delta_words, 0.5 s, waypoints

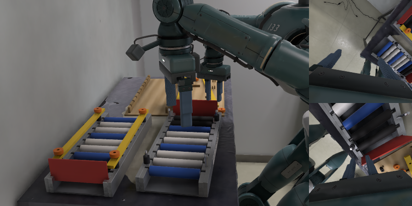R 189 465 1286, 0 100 0, -84 0 54, 30. L 32 281 714, 1 100 0, -20 0 98, 110. Base. Camera 590, -2 35 94, 100 6 0

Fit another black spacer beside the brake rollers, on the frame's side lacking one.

R left 14 up 10 away 191 ccw 7 L up 1 B500500500
